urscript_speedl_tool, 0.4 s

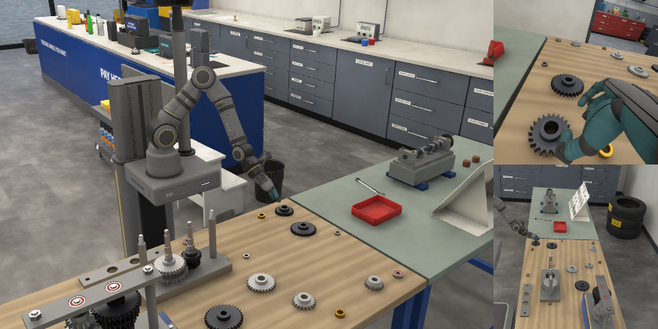R 117 848 1561, 52 85 12, 22 0 -97, 26, tips 13 12 91, 13 66 91, 5 36 63. Base. Camera 1733, 0 41 91, 100 0 0

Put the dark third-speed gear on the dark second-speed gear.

speedl(in_tool([-0.003, -0.004, 0.072, 0.03, 0.00, -0.01]), a=5)
rq_move(172)
set_thumb([0.000, 0.000, 0.000])
set_index([0.000, 0.000, 0.000])
set_middle([0.000, 0.000, 0.000])
set_base([0.000, 0.000, 0.000])
